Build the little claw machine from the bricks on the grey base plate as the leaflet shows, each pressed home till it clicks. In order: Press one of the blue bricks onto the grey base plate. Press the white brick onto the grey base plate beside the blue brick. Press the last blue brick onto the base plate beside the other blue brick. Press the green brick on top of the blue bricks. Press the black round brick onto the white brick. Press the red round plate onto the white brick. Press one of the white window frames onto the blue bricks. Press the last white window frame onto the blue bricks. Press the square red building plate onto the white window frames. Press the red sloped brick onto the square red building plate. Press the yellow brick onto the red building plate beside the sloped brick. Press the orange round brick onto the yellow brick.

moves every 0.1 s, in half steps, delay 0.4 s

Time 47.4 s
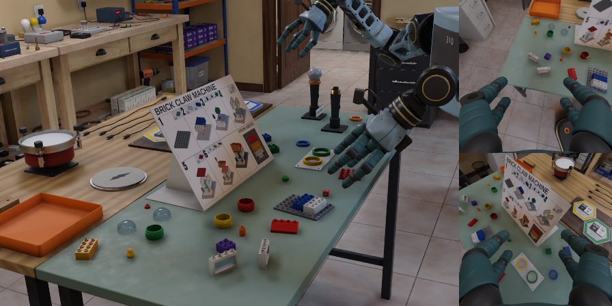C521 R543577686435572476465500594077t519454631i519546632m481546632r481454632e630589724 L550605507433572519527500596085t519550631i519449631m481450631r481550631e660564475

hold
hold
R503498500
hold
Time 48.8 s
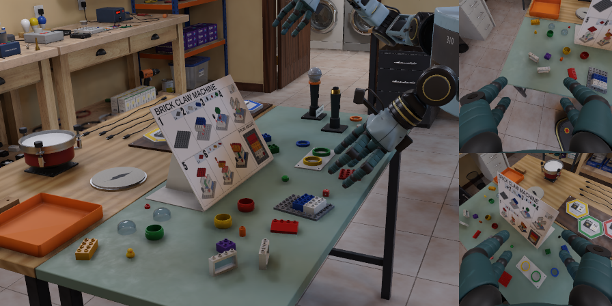C521 R537568692436574481481509598079t519453631i519547631m481547631r481453631e627575726 L550604507433572519527500596085t519550631i519449631m481450631r481550631e660564475

R458700581504584479500e463536481 L503498500
R473696574514576483500e464534480
R487680565521568487500e464530480
R497658558527556492500e464526480
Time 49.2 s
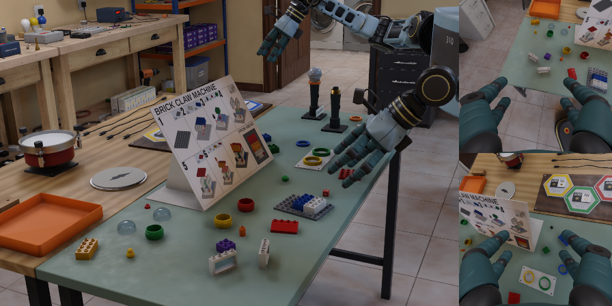C521 R524593706443582496526522594079t519453631i519547631m481547631r481453631e623581725 L550605507433572519527500596085t519550631i519449631m481450631r481550631e660564475

R502630549530544498500e468520481
R505602541530534501500e474516484
R505576532526524502500e476512485
R505550524518516504500e483510489
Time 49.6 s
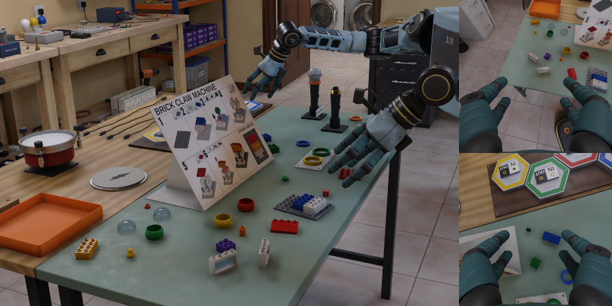C521 R518626720458588523567513573079t519453631i519547631m481547631r481453631e617587721 L550604507433572518527500596085t519550631i519449631m481450631r481550631e661564475

R505528513511508503500e490506493
hold
hold
hold
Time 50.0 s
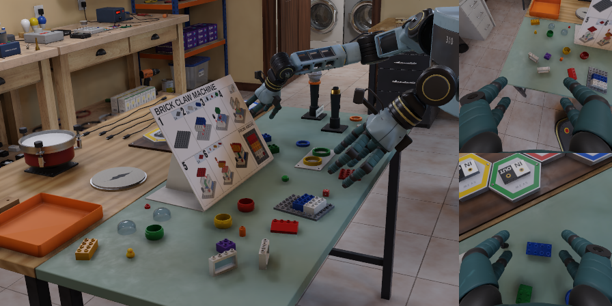C521 R519645728466583545582502558079t519453631i519547631m481547631r481453631e612590719 L550605507433572519527500596085t519550631i519449631m481450631r481550631e661564475

hold
R500500500
R500502500
R501504501
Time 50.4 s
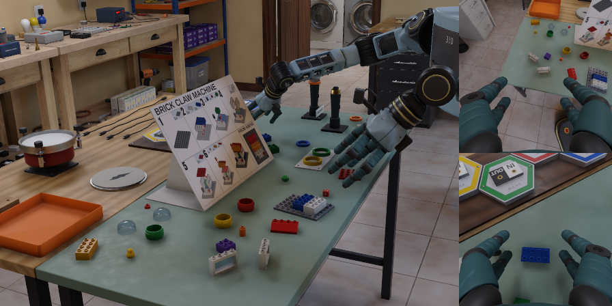C521 R519649730467580550584500555079t519453631i519547631m481547631r481453631e611591718 L550604507433572519527500596085t519550631i519449631m481450631r481550631e661564475

hold
hold
hold
hold
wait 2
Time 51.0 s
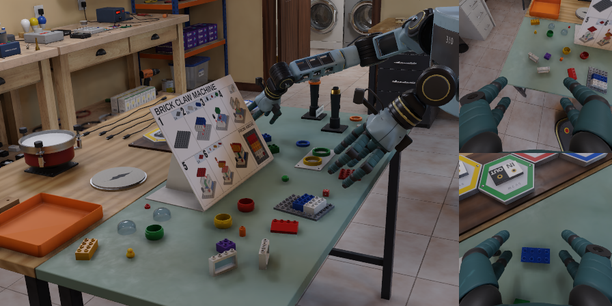C521 R519650730467580550584500555079t519453631i519547631m481547631r481453631e611591718 L550604507433572519527500596085t519550631i519449631m481450631r481550631e661564475

R503512497500504500500
R503526497500508500500
R503542494500510500500
R501548496500510500500
R503548497
R504540498
R504526498
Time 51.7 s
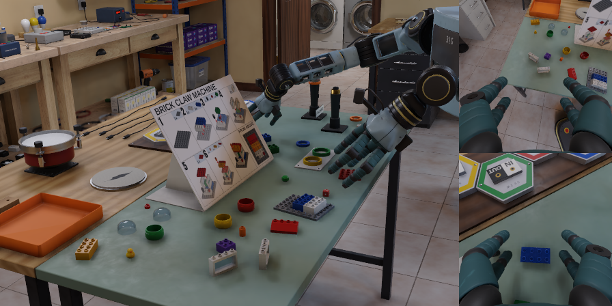C521 R519652730468580551585500553079t519453631i519547631m481547631r481453631e610592717 L550604507433572519527500596085t519550631i519449631m481450631r481550631e661564475

hold
hold
Rt500505500i500494500m500494500r500506500
Rt500511500i500488500m500488500r500512500
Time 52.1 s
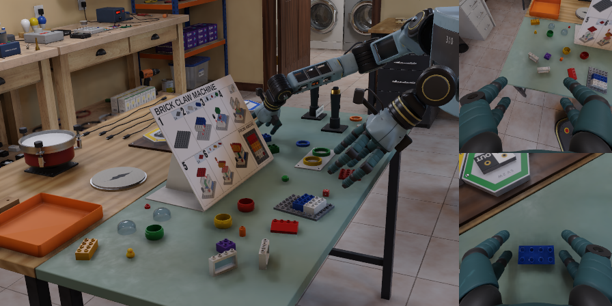C521 R519660730471580552587500549079t519453631i519547631m481547631r481453631e608596714 L550605507433572519527500596085t519550631i519449631m481450631r481550631e661564475

Rt500511500i500488500m500488500r500512500
Rt500502500i500496500m500496500r500504500
Rt500506499i500489499m500489499r500511499
Rt500511498i500482497m500480497r500520497
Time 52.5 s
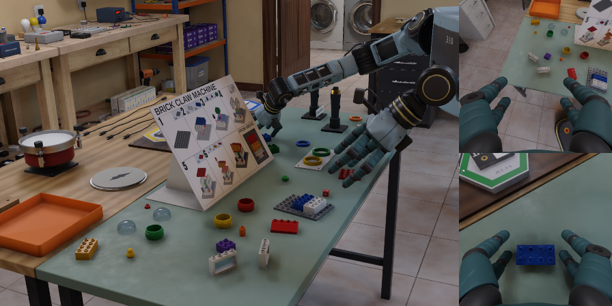C521 R519661730471580552587500549077t519454631i519547631m481547631r481453631e608596714 L550604507433572519527500596085t519550631i519449631m481450631r481550631e661564475

Rt500514498i500478496m500475496r500525496
Rt500498501i500505501m500497500r500503500
Ri500512502m500497500r500503500
Rt500493501m500496500r500504500
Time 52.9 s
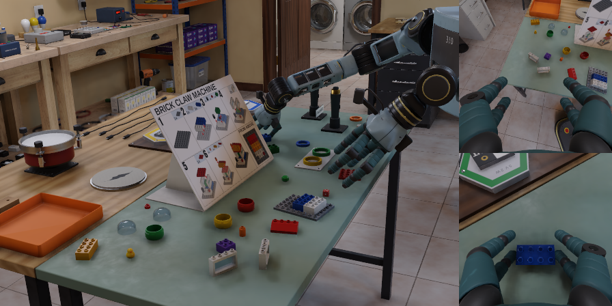C521 R519661730470580552587500549058t519462631i519536631m481538631r481462631e608596714 L550604507433572519527500596085t519550631i519449631m481450631r481550631e661564475

Rm500495500r500506500
Rm500494500
Rm500493500r500507500
Rm500492500r500507500
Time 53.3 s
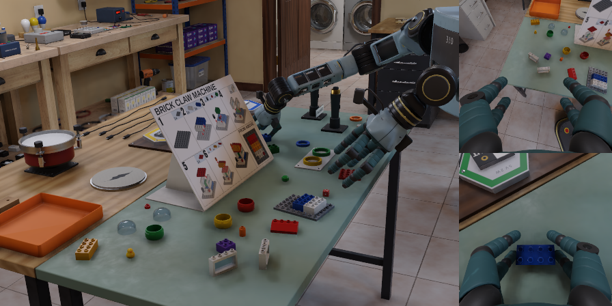C521 R519661730470580552587500549045t519468631i519528631m481538631r481462631e608596714 L550604507433572519527500596085t519550631i519449631m481450631r481550631e661564475

Rr500508499
R501488499m500491499r500509499
R501468499
R510448481t500502500i500497500m500496500r500504500
R526440453t500507499i500489499m500489499r500511499
R542444419500496500500t500513498i500481497m500480497r500520497
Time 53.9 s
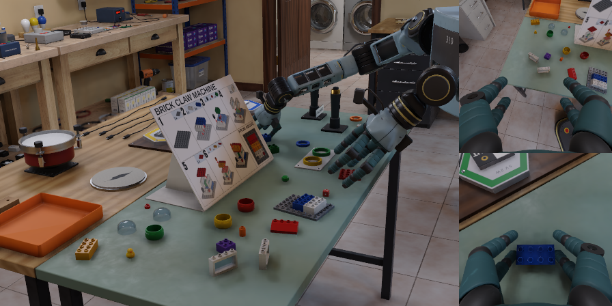C521 R519661730470580552587500549053t519466631i519534631m481538632r481462631e608596714 L550604507433572519527500596085t519550631i519449631m481450631r481550631e661564475

R554454394500492500500t500514497i500478494m500474495r500526495
R560464380500488500500
R563474374500486500500t500493502i500511503m500491500r500508500
R563476374501488499500i500517504m500490499r500509499
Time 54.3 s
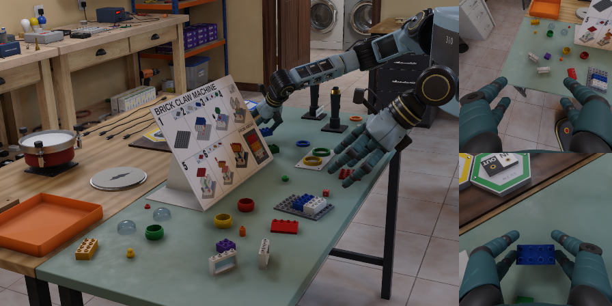C521 R521653725470580552587500550043t519470631i519529631m481538631r481462631e610594716 L550604507433572519527500596085t519550631i519449631m481450631r481550631e661564475

R561480373500488497500t500491502i500516504m500488499r500511499
R558480370499490499500m500487499r500513499
R551480369499490499500m500485498r500514498e467532468
R544480365499490499500m500484498r500516498e447524460
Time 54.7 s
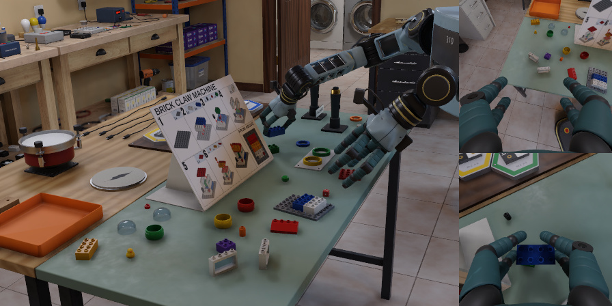C521 R531647705466579550583500556026t519476630i519518629m481538632r481463632e613592718 L550604507433572519527500596085t519550631i519449631m481450631r481550631e661564475

R534478364500490500500m500483498r500517498e428514451
R525478361500490500500m500481497r500518497e414504440
R518478360500490500500m500480497r500520497e405496428
R508478358499490499500m500479496r500521497e401488416
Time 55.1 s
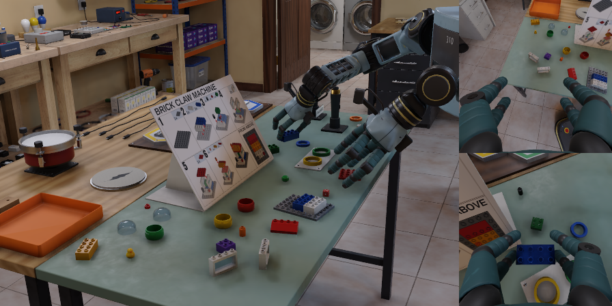C521 R540644683463580548579500561043t519470631i519530631m481537632r481463632e611596716 L550604507433572519527500596085t519550631i519449631m481450631r481550631e660564475

R501478360499488499500m500477496r500522496e401476407
R492476362500488500500m500476495r500523496e403464396
R484478363500488500500m500475495r500525495e410452389
R479480363500490500500m500474494r500526495e420446381
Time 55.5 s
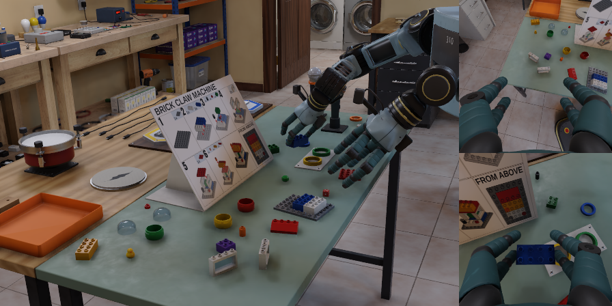C521 R543640660460580546576500565044t519470631i519530631m481537632r481463632e598597706 L550605507433572519527500596085t519550631i519449631m481450631r481550631e660564475

R476486363499488499500m500473494r500527494e431436378
R475496365499486499500m500471494r500528494e445434375
R473510366497484500500m500470493r500530493e461436373
R475532379497486500500m500469492r500531493e478458379
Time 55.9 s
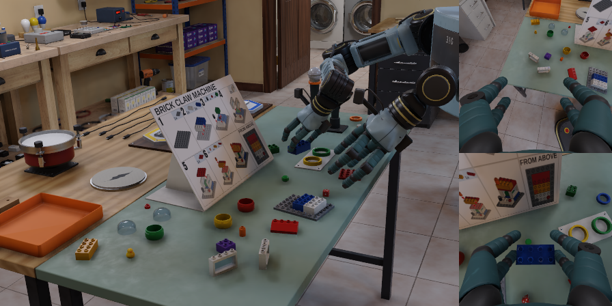C521 R541637636458579544571500570044t519470631i519530631m481537632r481463632e581592690 L550605507433572518527500596085t519550631i519449631m481450631r481550631e661564475

R478558396497488500500m500468492r500532492
R484574424497490500500m500467491r500533491
R492574456496490502500m500466491r500534491
R498558482m500465490r500535490
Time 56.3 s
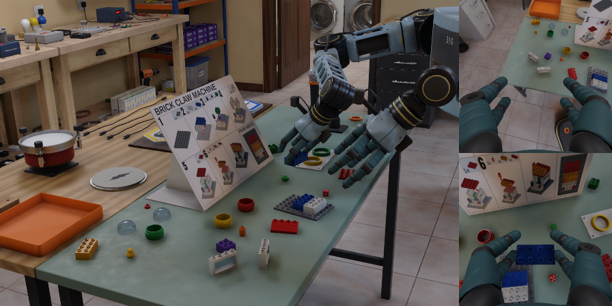C521 R536637613455579541566499575044t519470631i519530631m481537632r481463632e570582668 L550605506433572519527500596085t519550631i519449631m481450631r481550631e661564475

R501536496m500464489r500537489
R503520500m500463489r500538489
Rm500462488r500539488
R501504501m500461487r500540487
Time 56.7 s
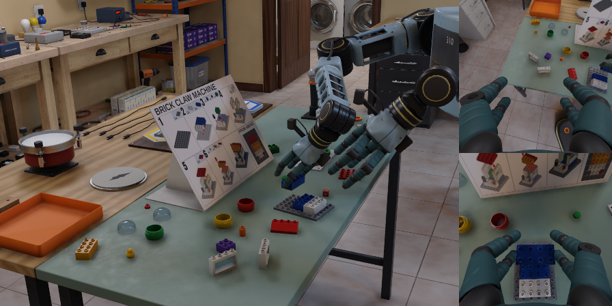C521 R533648600453579538562499579044t519470631i519530631m481537632r481463632e570582653 L550605506433572519527500596085t519550631i519449631m481450631r481550631e661564475

R501502501m500460487
Rm500459486r500541486
Rm500458485r500542485
Rm500457485r500543485
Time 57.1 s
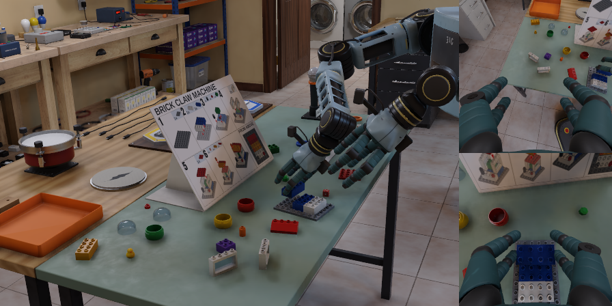C521 R533652600452580537561500579044t519470631i519530631m481537632r481463632e571585652 L550605507433572519527500596085t519550631i519449631m481450631r481550631e661564475

Rm500456484r500544484
Rr500545484
Rm500455484
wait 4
R502500504
hold
hold
hold
R502508504500498500500
R502518504
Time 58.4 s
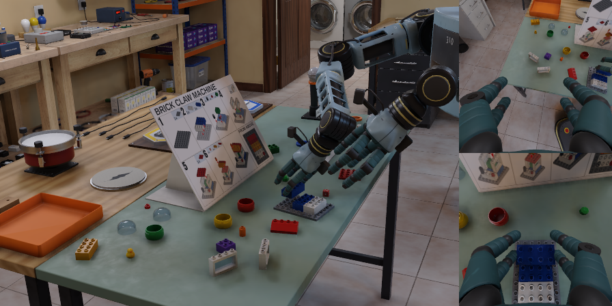C521 R533652600452580536561500579044t519470631i519530631m481536632r481464632e571585652 L550605506433572519527500596085t519550631i519449631m481450631r481550631e661564475

R503524503
R503524500500498500500
R504518498
R503512500
hold
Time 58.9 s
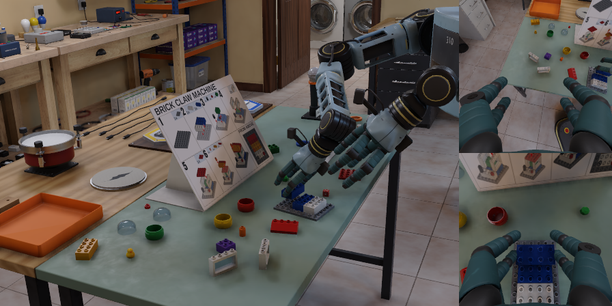C521 R533654600452580536560500580044t519470631i519530631m481536632r481464632e571586652 L550605506433572519527500596085t519550631i519449631m481450631r481550631e661564475

hold
R501500501
hold
hold
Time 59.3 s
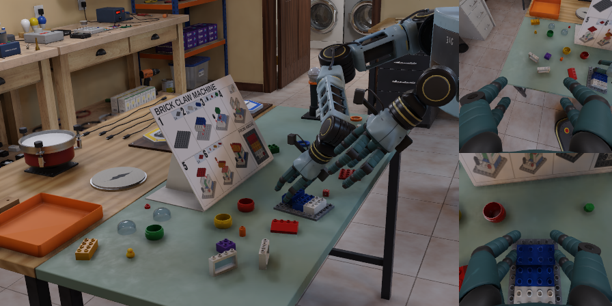C521 R533657600452580536560500580044t519470631i519530631m481536632r481464632e572587651 L550605506433572519527500596085t519550631i519449631m481450631r481550631e661564475

hold
R501500499
hold
R503500500500502500500
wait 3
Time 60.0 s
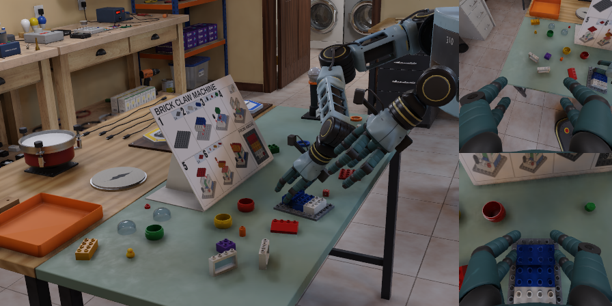C521 R533658600452580536560500580044t519470631i519530631m481536632r481464632e572587651 L550605506433572519527500596085t519550631i519449631m481450631r481550631e661564475

hold
hold
R501502501
R501506501
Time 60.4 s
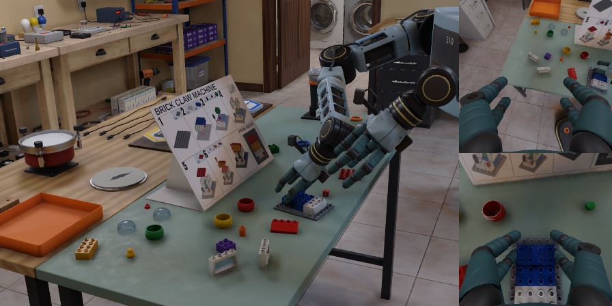C521 R533658600452580536560500580044t519470631i519530631m481536632r481464632e572588651 L550605507433572519527500596085t519550631i519449631m481450631r481550631e661564475

R501512501
R501516501
R501518501
R501520501
R500522503
R500522503
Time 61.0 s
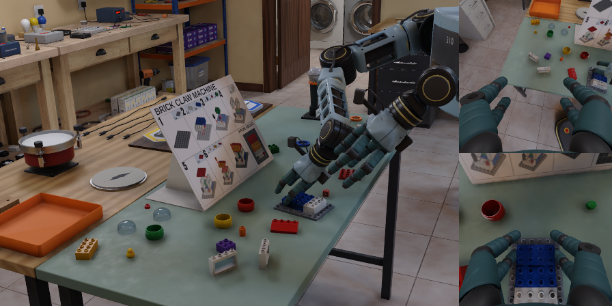C521 R533659600452580537560500580044t519470631i519530631m481536632r481464632e572588650 L550605506433572519527500596085t519550631i519449631m481450631r481550631e661564475

R501520501
R501522501
hold
R501524501
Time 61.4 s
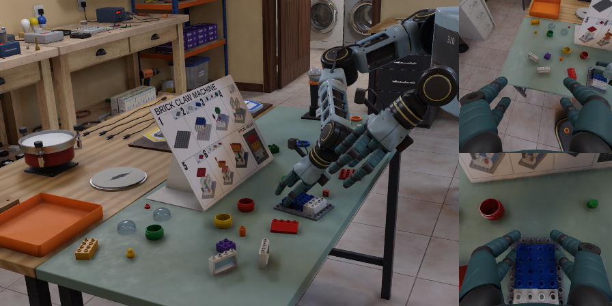C521 R533660600452580536560500580044t519470631i519530631m481537632r481464632e572589650 L550604507433572519527500596085t519550631i519449631m481450631r481550631e660564475

hold
R500524503
hold
hold
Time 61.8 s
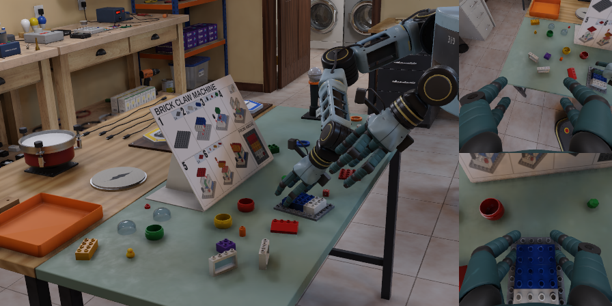C521 R533660600452580536560500580044t519470631i519530631m481537632r481464631e572589650 L551604507433572519527500596085t519550631i519449631m481450631r481550631e660564475

R499500501t500486500i500514500m500467491r500533491
R500498503t500479500i500521500m500474495r500526495
R501498501m500476497r500523497
Rm500478498r500520498
Rm500480498r500518498
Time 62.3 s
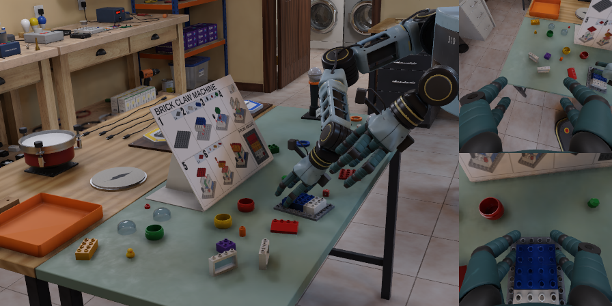C521 R533661599452580536560500580044t519470631i519530631m481537632r481464631e572589650 L551604507433572519527500596085t519550631i519449631m481450631r481550631e660564475

Rm500483498r500515499
Rm500485499r500513499
Rm500488499r500511499
Rm500490499r500508500
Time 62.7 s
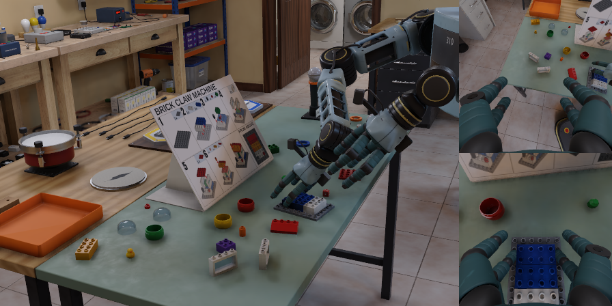C521 R533660599452580536560500580084t519450631i519550631m481538632r481463632e572589650 L550605506433572519527500596085t519550631i519449631m481450631r481550631e660564475

Rm500493500r500506500
Rm500495500r500503500
Rm500498500r500501500
Rm500500499r500499500
Rm500502500r500496500
Rm500504500r500494500
Rm500506500r500492499
Rm500509499r500492499
R501486501m500508499r500493499
R501468501m500506499
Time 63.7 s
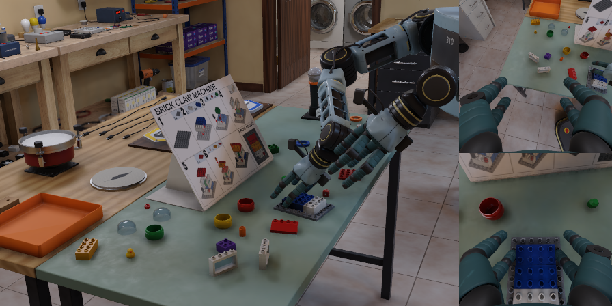C521 R533660599452580536560500580085t519449631i519550631m481540632r481460632e572589650 L550605506433572519527500596085t519550631i519449631m481450631r481550631e661564475

R500438508500494500500t500512500i500488500m500490499r500511499
R502412518500486500500m500489500r500511500
R501394537500478500500t500512500i500488500m500488500r500511500
R498390559500476500500t500510500i500489500m500490500r500511500
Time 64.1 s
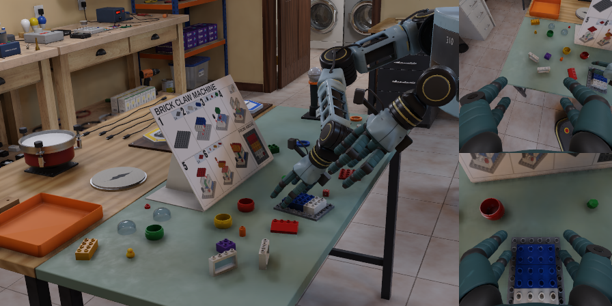C521 R533659599452580536560500580085t519449631i519550631m481548631r481451631e572589650 L550605506433572519527500596085t519550631i519449631m481450631r481550631e661564475

R495398584500470500500t500504500i500495500m500494500r500506500
R495410601500464500500t500504500i500496500m500496500
R495422615501460499500t500504499i500495499m500494499r500505499
R494432625501462499500t500510498i500485497m500486497r500514497
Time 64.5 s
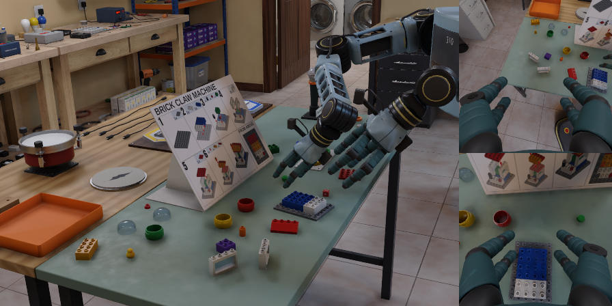C521 R533645603449580532553500585061t519462631i519539631m481538631r481461631e570582657 L550605506433572519527500596085t519550631i519449631m481450631r481550631e661564475

R493442632501464499500t500503499i500495499m500495499r500505499
R492454639500464500500t500498501i500502501m500503501r500498501
R492470642500464500500
R492484644500464500500i500504501m500505501
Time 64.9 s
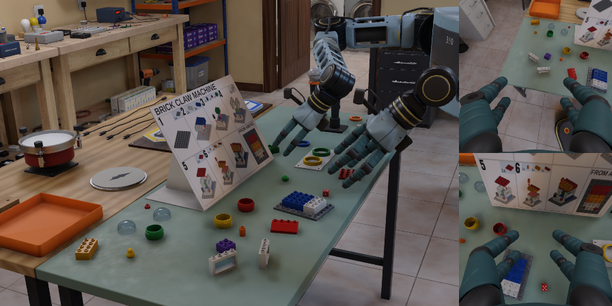C521 R532630619443580520534501594048t519469631i519532631m481531631r481468631e571571679 L550605507433572519527500596085t519550631i519449631m481450631r481550631e661564475

R492502644501466499500r500498500
R492516642500466500500
R492532639500466500500
R491544636501466501500
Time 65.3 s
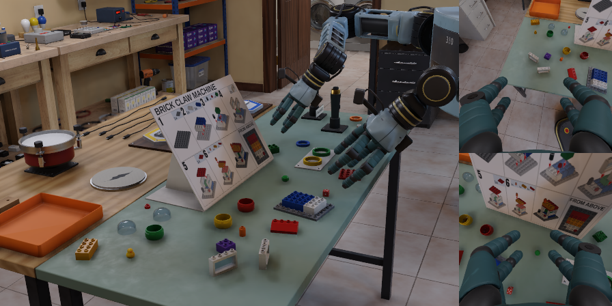C521 R530623641441580508513501599046t519469631i519531631m481530631r481470631e586565705 L550605507433572519527500596085t519550631i519449631m481450631r481550631e661564475

R493556632501464501500
R493564629501462499500
R492566618500460500500
R492560603501462501500
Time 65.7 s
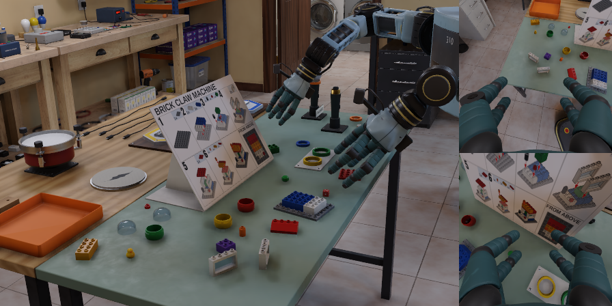C521 R529626665441581495493501600047t519468631i519531631m481531631r481469631e609567722 L550604507433572519527500596085t519550631i519449631m481450631r481550631e661564475

R493554588501470501500
R496548574501480501500
R497546558501488501500
R498544542501492501500
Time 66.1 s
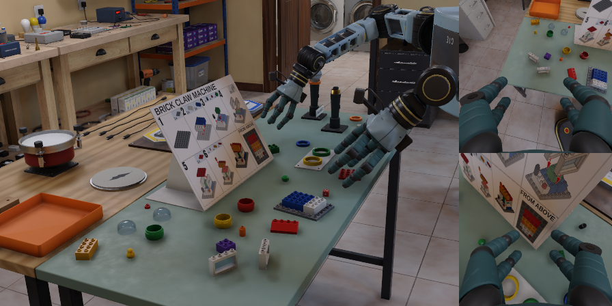C521 R527637685444581482471501596047t519468631i519531631m481531631r481469631e623569726 L550604507433572519527500596085t519550631i519449631m481450631r481550631e660564475

R499536527501494501500
R500524514
R502512504
R503506500
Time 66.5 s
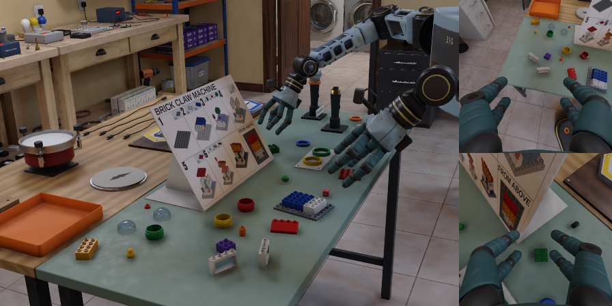C521 R526645697446581476460501592047t519468631i519531631m481531631r481469631e625570727 L550604507433572519527500596085t519550631i519449631m481450631r481550631e660564475

hold
hold
hold
hold
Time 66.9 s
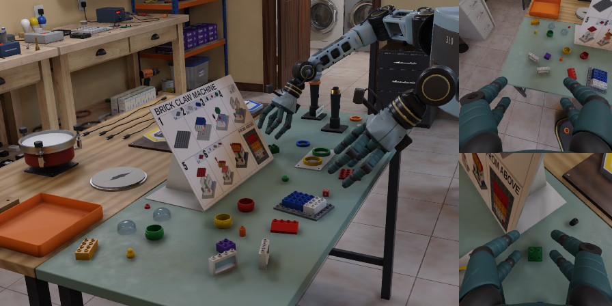C521 R526650700446581475458500591047t519468631i519531631m481531631r481469631e623571726 L550604507433572519527500596085t519550631i519449631m481450631r481550631e660564475

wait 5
R501498499
hold
hold
hold
R503514500
R504528498500502500500
R504542498
R503548500
R503546500e474502495
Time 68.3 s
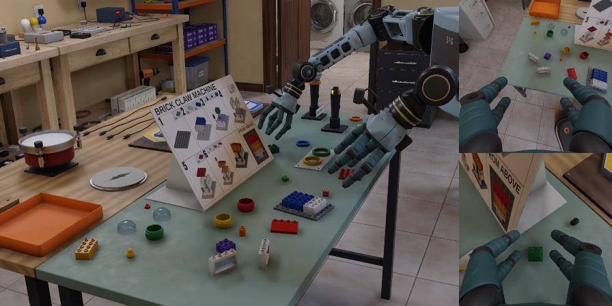C521 R526650699446581475458500591047t519468631i519531631m481531631r481469631e623571726 L550604507433572519527500596085t519550631i519449631m481450631r481550631e660564475

R503540500e476500493
R500524500e483500495
hold
hold
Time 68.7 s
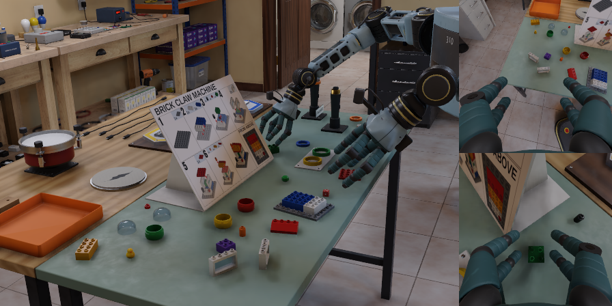C521 R527656699446581475459500591047t519468631i519531631m481531631r481469631e620572725 L550604507433572519527500596085t519550631i519449631m481450631r481550631e660564475

Rt500506500i500494500m500494500r500506500
R503498500t500502500i500498500m500498500r500502500
Rt500507499i500490498m500490498r500510498
Rt500505500i500495500m500495500r500505500
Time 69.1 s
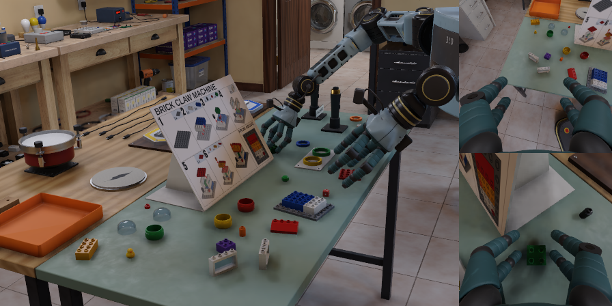C521 R526661699446581475459500591047t519468631i519531631m481531631r481469631e617572725 L550605507433572519527500596085t519550631i519449631m481450631r481550631e660564475

Rt500505500i500495500m500495500
Rt500504501i500496501m500497501r500503501
Rt500502500i500498500m500498500r500502500
Rt500507498i500490497m500490497r500511497
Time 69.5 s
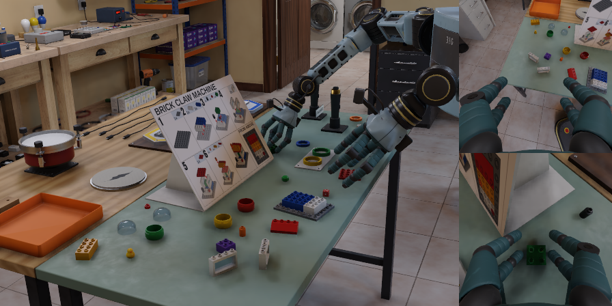C521 R527661699446581476459500591039t519472631i519527631m481527631r481472631e617572725 L550604507433572519527500596085t519550631i519449631m481450631r481550631e660564475

Rt500512495i500482493m500481493r500519493
Rt500513495i500480492m500478492r500522492
Rt500508497i500487494m500479492r500520492
Rt500491504i500513505m500499501r500501501
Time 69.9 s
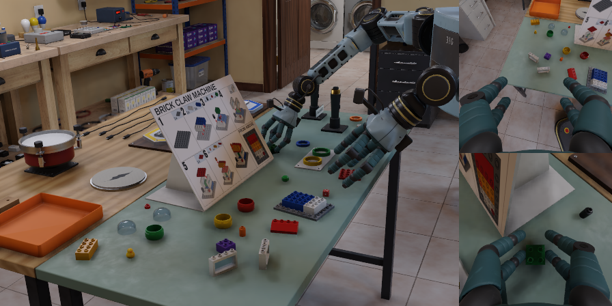C521 R527661699446581476459500591028t519478631i519522631m481523631r481477631e617572725 L550604507433572519527500596085t519550631i519449631m481450631r481550631e660564475

Rr500502501
Ri500514506m500498501
Rt500497501
R501488499m500496500r500504500
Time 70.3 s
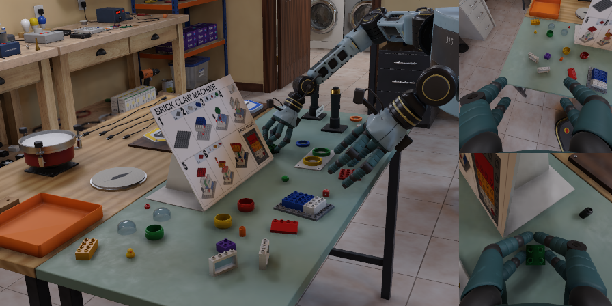C521 R527661699446581476459500591000t519490627i519504624m481521630r481479630e617572725 L550604507433572519527500596085t519550631i519449631m481450631r481550631e660564475

R501470499i500501500m500496499r500504499
R510452481t500503499i500496499m500493498r500507498
R527446451500498500500t500507497i500489496m500486495r500513495
R548452418500492500500t500512496i500482493m500479492r500520492
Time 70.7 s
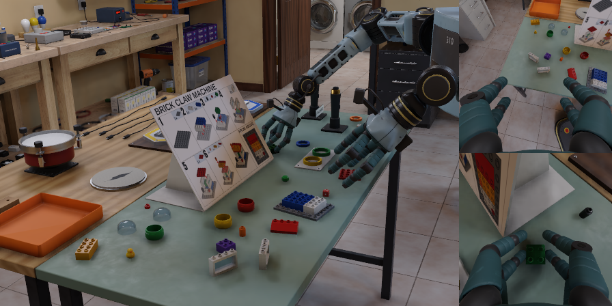C521 R527661699446581476459500591023t519480631i519519631m481522632r481478632e617572725 L550604507433572519527500596085t519550631i519449631m481450631r481550631e660564475

R559464396500484500500t500512495i500481492m500476490r500524490
R566476383500478500500t500507497i500489495m500477491r500522491
R567486378500478500500t500491504i500513506m500496500r500504500
R565492374500478500500m500496499
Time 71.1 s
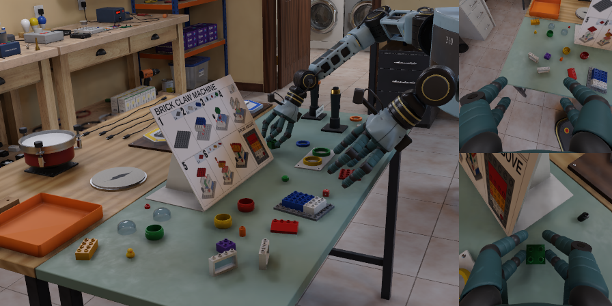C521 R528655696446581476459500591017t519483630i519516630m481522632r481478632e621571726 L550604507433572519527500596085t519550631i519449631m481450631r481550631e660564475

R560492371499480499500i500513505m500495499r500505500
R552494367499482499500m500493499r500507499
R541492365499482499500m500493498
R530494362499482499500m500492498r500508498e413508472
